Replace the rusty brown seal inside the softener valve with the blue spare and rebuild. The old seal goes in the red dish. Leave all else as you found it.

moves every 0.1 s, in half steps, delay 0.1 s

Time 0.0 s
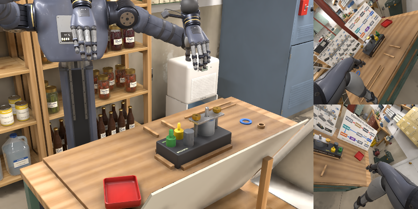C522 R448571531499600500523501403096t515488623i521606624m504606625r487607622l472604602e362529545 L534595583500600500477500597096t515512623i521394624m504394625r487393622l472396602e539595669

hold
R500494500 L500494500
R500482500e500482500 L500482500e500482500
R500466500e500464500 L500466500e498466501
R498452501e500454500 L498452501e500454500
R498446501e501452502 L498446501e503450498
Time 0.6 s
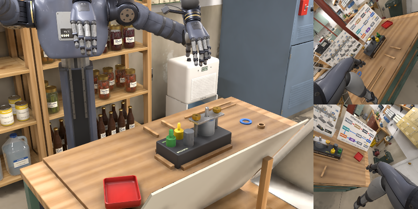C522 R449564531499600500523501403096t515488623i521606624m504606625r487607622l472604602e362522546 L535588583500600500477500597096t515512623i521394624m504394625r487393622l472396602e539588669

R500446500e500452503 L498446501e503450498
R500456500e500456500 L500456500e502456499
R500462500e500460500 L500462500e500460500
R500466500e499464498 L500466500e498464501
R498476501e499468496 L500474500e495470504
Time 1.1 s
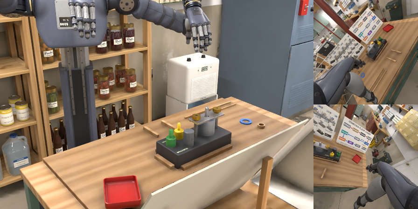C522 R449552531499600500523501403096t515488623i521606624m504606625r487607622l472604602e362511546 L534576583500600500477500597096t515512623i521394624m504394625r487393622l472396602e540577669

R498490501
hold
hold
hold
hold
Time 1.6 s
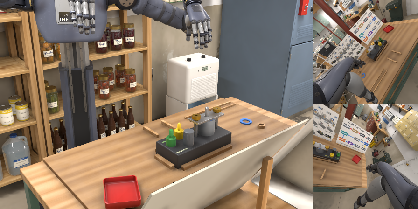C522 R449551531499600501523501403096t515488623i521606624m504606625r487607622l472604602e362509545 L535575583500600500477500597096t515512623i521394624m504394625r487393622l472396602e539575670

B503500497
B514500485
B529499466
L497504487 B543498451
R496508480 L496504480 B548498445
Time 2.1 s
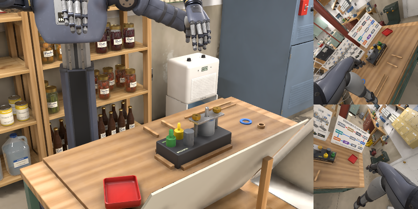C522 R440550519499600500514500401096t515488623i521606624m504606625r487607622l472604602e355509539 L530575563500600499485501599096t515512623i521394624m504394625r487393622l472396602e542575648

B545498450
B534499462
L499494516 B517500482
hold
R506492524 L506496524
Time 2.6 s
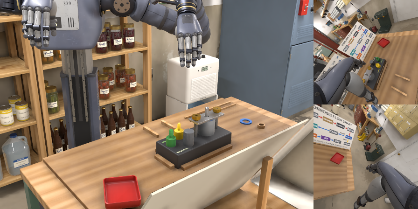C522 R427551498500600501503501400096t515488623i521606624m504606625r487607622l472604602e345509531 L521575532500600501496499600096t515512623i521394624m504394625r487393622l472396602e543575618

hold
hold
hold
hold
hold
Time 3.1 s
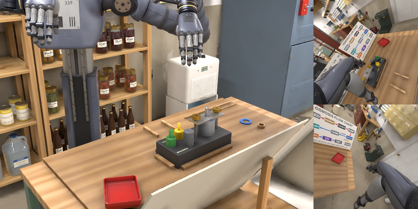C522 R427551500500600501503501400096t515488623i521606624m504606625r487607622l472604602e346509532 L522575534500600500496500600096t515512623i521394624m504394625r487393622l472396602e543575619

hold
hold
E500501
E506514
E517541
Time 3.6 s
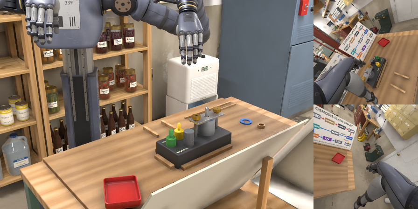C522 R428551501500600501503501400096t515488623i521606624m504606625r487607622l472604602e346509532 L522575535500600500496500600096t515512623i521394624m504394625r487393622l472396602e543575619

E529570
E535586
E532578
E521551
hold
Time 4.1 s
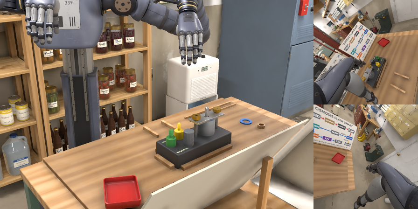C522 R428551501500600501503501400096t515488623i521606624m504606625r487607622l472604602e346509532 L522575535500600500496500600096t515512623i521394624m504394625r487393622l472396602e543575619

hold
hold
hold
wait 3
Lr500502501
Li501500500m501500500r500525500l501510505
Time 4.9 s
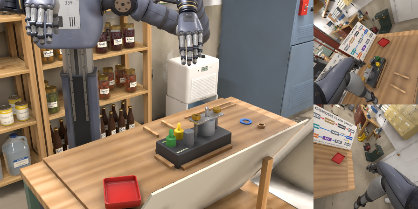C522 R428551501500600501503501400096t515488623i521606624m504606625r487607622l472604602e346509532 L522575535500600500496500600096t515512623i521394624m504394625r487393622l472396602e543575619

Li502500500m502500500r501555484l504540505
Li502500500r502559458l507562483
Lr502538446l506552457
Lr502512462l503524456
Lr501501485l500502474
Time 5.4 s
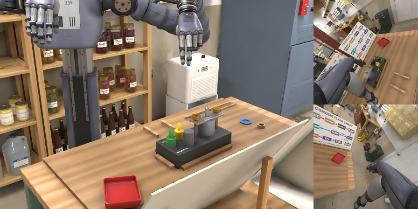C522 R428551501500600501503501400096t515488623i521606624m504606625r487607622l472604602e346509532 L522575535500600500496500600096t515512623i523394624m506394625r490460570l479463569e543575619

Lr500499497l500499493
Lr500500498l501500498
L499500498l501500498
L496500495500502500500
L492498493500504500500
L488498489500506500500l500500499e502498486
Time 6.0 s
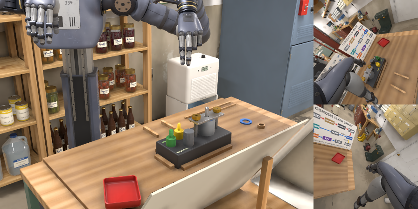C522 R428551501500600501503501400096t515488623i521606624m504606625r487607622l472604602e346509532 L522575534500600500497500600096t515512623i523394624m506394625r490460566l479461560e544574618

L485498484500510500500e502500480
L482498481498512501500e502498480
L481496479498512501500e504494479
L478496476500512500500e506490475
L474496474499514498500e506488472
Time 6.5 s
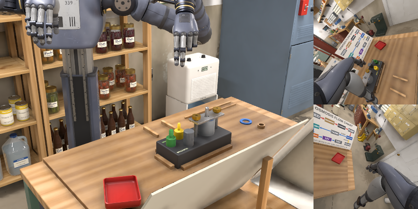C522 R428551501499600501503501400096t515488623i521606624m504606625r487607622l472604602e346509532 L517574529500600500507500600096t515512623i523394624m506394625r490460566l479461560e545573612

L473494473499516498500e506486472
L473494473499518498500e505484471
L473494473500518497500e505480468
L476494473500518497500e506476469
L477494475500516497500e506474472
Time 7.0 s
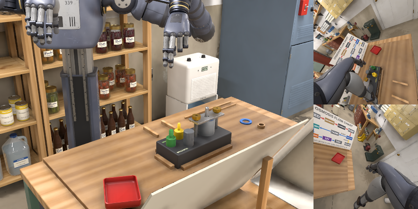C522 R428551501499600500503501400096t515488623i521606624m504606625r487607622l472604602e346509532 L510573522502600500522500598096t515512623i523394624m506394625r490460566l479461560e547567604

L480494475499516496500e506472475
L483494475501516494500e506468475
L488494476501514494500e505464478
L495494478501512494500e506462485
L501496482501510494500e507460492
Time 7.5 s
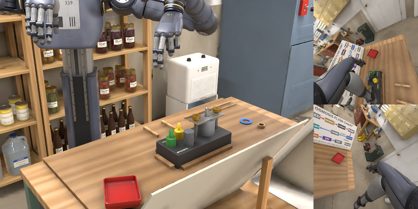C522 R428550501499600500503501400096t515488623i521606624m504606625r487607622l472604602e346509532 L506572515507600500536497593096t515512623i523394624m506394625r490460566l479461560e548558598

L505496483501508494500e506460495
L512496486501506494500e506460498
L520498486502506496500e507464505
L528498490502502496500e505462506
L532500492502500496500e507464515
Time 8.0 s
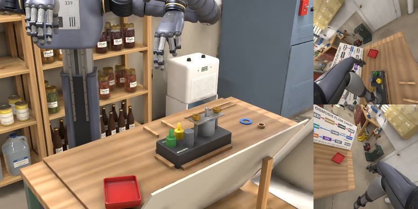C522 R428551501500600501503501400096t515488623i521606624m504606625r487607622l472604602e346509532 L510571511512599502542494591096t515512623i523394624m506394625r490460566l479461560e550548598

L536502497500498497500e505468516
L540502499500496497500e505474519
L542504502500496500500e505478522
Re501498502 L545506502500496500500e503480526
L547508504500494500500e503486526
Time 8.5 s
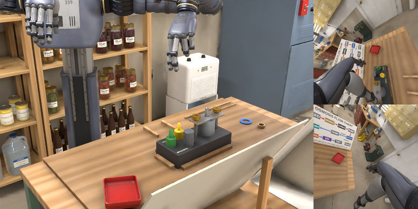C522 R428551501500600501503501400096t515488623i521606624m504606625r487607622l472604602e346508532 L520572511514599503539492592096t515512623i523394624m506394625r490460566l479461560e551541604

L546506506500492503500e503492526
L546512509501492504500
L543514509498492504500
L540514509497492505500
L536514510498492507500e500504523
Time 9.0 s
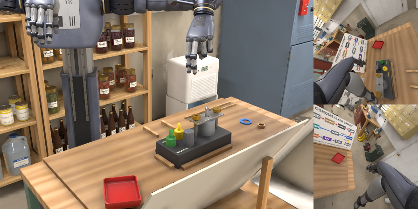C522 R428551501500600501503501400096t515488623i521606624m504606625r487607622l472604602e346508532 L532574512511599503533494594096t515512623i523394624m506394625r490460566l479461560e551539611

L533516509499494506500e501502520
L530516509499494506500e501500520
Re499500498 L528516509497494505500e500514516
L523516510497494505500e498520514
Re499502498 L521516506497494505500e500520513
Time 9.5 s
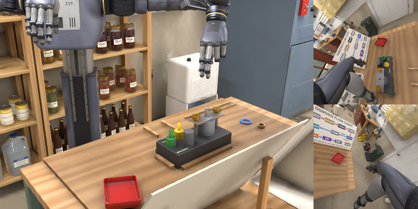C522 R428551501500600501504501400096t515488623i521606624m504606625r487607622l472604602e346509532 L540578515505600502528497596096t515512623i523394624m506394625r490460566l479461560e551541615

L521518506498496507500e497514513
L514514504499496506500e498508507
L509512505e497508505
L507506502498498501500
L504504502
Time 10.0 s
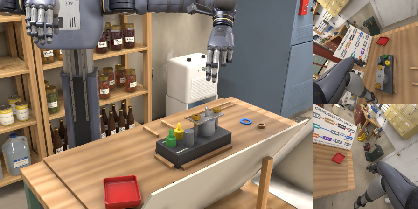C522 R428551501500600501503501400096t515488623i521606624m504606625r487607622l472604602e346509532 L544582516501600500524499597096t515512623i523394624m506394625r490460566l479461560e551544617

hold
hold
hold
R473500499 L494508492501520502500t500494501i500510501m500507500
R449500497 L487516487501544502500t500488501i500515501m500512500
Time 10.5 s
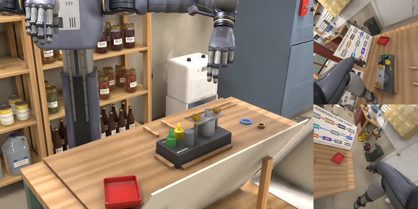C522 R426550501499600500504500400096t515488623i521606624m504606625r487607622l472604602e344509532 L544583516500600500529500596096t515511623i523397625m506395625r490460566l479461560e551544616

R438500496 L481522482500562500500t500488501i501514500m500512500
R443502497 L478524479498572501500t500487500i501511500m500512500e499476439
R466500499 L480526478498576501500t500488500i500505500m500512500e495470424
R490500500 L480526478500576500500t500494500i500506500m500511500e489472416
L481530479499576498500t500495500i500505500m500505500e484476410
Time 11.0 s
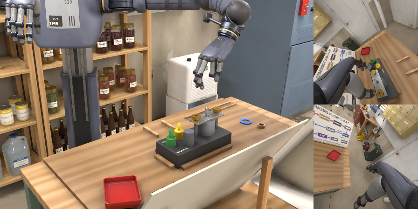C522 R415550500500600500503500400096t515488623i521606624m504606625r487607622l472604602e333510534 L539590510499600501581500559062t515492624i524415625m506416625r490460566l479461560e550537599

L481528477497578500500t500496500i500502500
L478524476498578501500t501481498i499508499m500507498r500500498l500499498
L475526479500576500500t500496500i500502500m500502500r500500501l500499500
L477530478499576498500t501486499i499508500m500508499r500500499l500500499
L481536479500574500500t499508501i500497501m500497501r500500501l500500501
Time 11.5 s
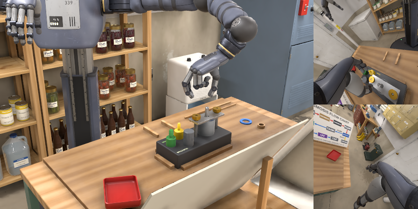C522 R415551500500600501503501400096t515488623i521606624m504606625r487607622l472604602e334510534 L533597504499600500600501492044t516481624i523422625m506421625r490460565l479460559e542536573

L485540484500554500500e458516426
L490538490500532500500r500500501e470510457
L496524498499516498500
hold
hold
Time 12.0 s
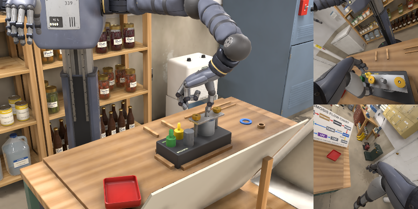C522 R415551500500600501503501400096t515488623i521606624m504606625r487607622l472604602e334510534 L531605502499600500593501464054t515488625i523419626m506419625r490460566l478460559e535539563

hold
L500514497t500494500i500504500m500504500
L500530497t500493500i500505500m500505500
L499536498i500505500m500505500
L500532500t500495500i500506500m500505500
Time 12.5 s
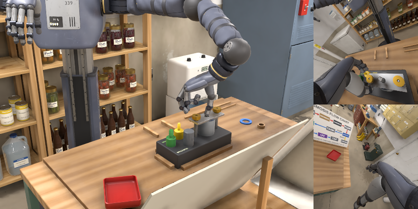C522 R415551500500600501503501400096t515488623i521606624m504606625r487607622l472604602e334510534 L531610502500600500593500464043t515482625i523423626m506423625r490460566l478460559e534541561

L500520500t500496500i500506500m500505500
Lt500496500i500507500m500505500
Lt500495500i500507500m501505500
Lt500495500i500507500m501505500
Lt500495500i500507500m500505500
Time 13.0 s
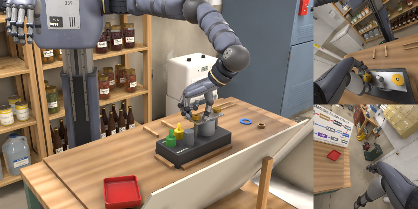C522 R415551500500600501503501400096t515488623i521606624m504606625r487607622l472604602e334510534 L531612502500600500593500464028t515475625i523434626m507431625r490460566l478460559e534543561

Lt500495500i500507500m500505500
L500500500502498499500t500494499i500502499m500505500
L500500500502486499500t500499500m500505500
L500500500500468500500t500498500i500503499m500501500
L501500502500438500500t501492498i499508499m500503499r500500499
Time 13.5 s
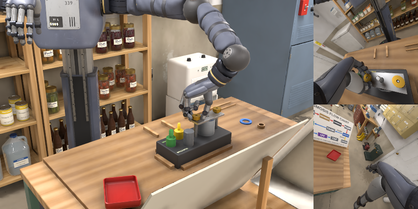C522 R415551500500600501503501400096t515488623i521606624m504606625r487607622l472604602e334510534 L531612502500600500597500475021t514473625i524436626m507436626r490460566l478460559e536543564

L501500502500408500500t502484495i499511497m499506497r500500497l500500498e553484585
L501498502498392501500t503478493i498513496m499509496l501500497
L501498502498390501500r500500497
L500498500500398500500t504481494r500500497l501499498
L500498500499408498500m500509496r500500497l501500498
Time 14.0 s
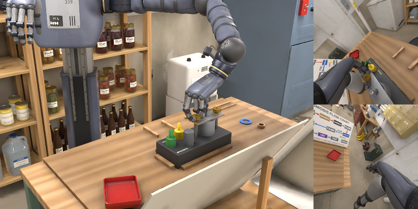C522 R415551500499600501504501400096t515488623i521606624m504606625r487607622l472604602e334510534 L531613502500600501579499561017t513470624i525438626m506437625r490460562l479460556e548540588

L500498500499416498500r500500497l500500498
L500498500499426498500
L500498500500434500500r500499497l500500498
L498500501498438501500
L498500501500438500500t504481494i497513496l500499498
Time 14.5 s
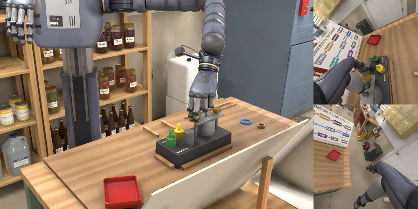C522 R415551500500600501503501400096t515488623i521606624m504606625r487607622l472604602e334510534 L531613502500600500525500597017t514470624i525438626m506437625r491459558l479460553e550540599

L498498501500436500500e502506506
L500498500500436500500t505481494r499499499l500499498
L501498502502432499500
Re500498500 L500498500502422499500e496512473
L500500500502410499500r500499499l500499500
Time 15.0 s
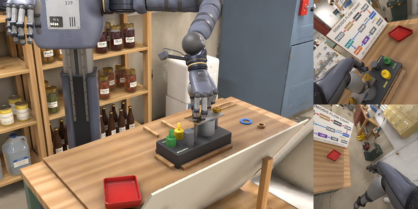C522 R415551500500600501503501400096t515488623i521606624m504606625r487607622l472604602e334510534 L531612502499600500464499593017t514470624i524438626m506437625r490458557l478459551e550541598

L498500501500398500500
L500498500502390499500
L500498500502388499500
L498498501502390499500e462502405
L498498501502420499500
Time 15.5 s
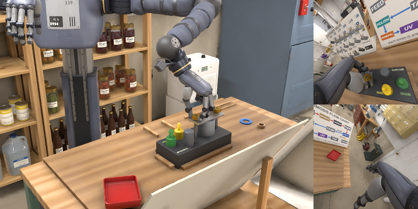C522 R415551500499600501503501400096t515488623i521606624m504606625r487607622l472604602e334510534 L531612502499600499403499522017t515470624i524438626m506437625r490458556l478458551e544543577

L498498501502464499500
L498498501
hold
hold
hold
